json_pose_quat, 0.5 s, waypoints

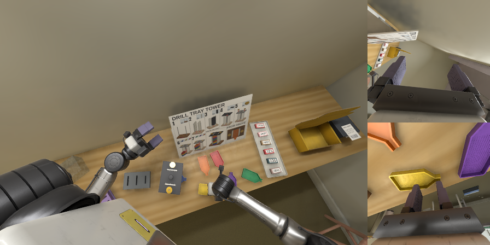R 261 -127 46, -15 -9 -99, 50 -86 0, 34. L 293 235 317, 96 -26 4, 3 27 96, 94. Base. Camera 208 33 866, 32 22 -92, 56 -83 0
{"right": {"position": [0.261, -0.127, 0.046], "rotation": [0.023, 0.962, 0.260, -0.083], "gripper": 0.034}, "left": {"position": [0.293, 0.235, 0.317], "rotation": [0.628, 0.488, 0.492, 0.356], "gripper": 0.094}, "base": [0.000, 0.000, 0.000]}

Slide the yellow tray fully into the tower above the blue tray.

{"right": {"position": [0.269, -0.142, 0.051], "rotation": [-0.017, 0.984, -0.121, -0.130]}}
